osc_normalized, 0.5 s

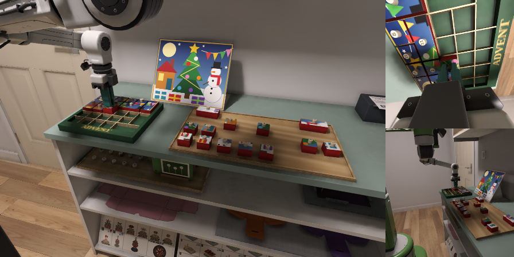R 638 305 65, -1 0 -100, -100 -1 1, 12. Base. Camera -86 -238 467, 82 23 -52, 27 -96 0

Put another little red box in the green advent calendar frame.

[0.000, 0.001, -0.057, 0.000, 0.000, 0.000, 1.00, 0.000, 0.000, 0.000]
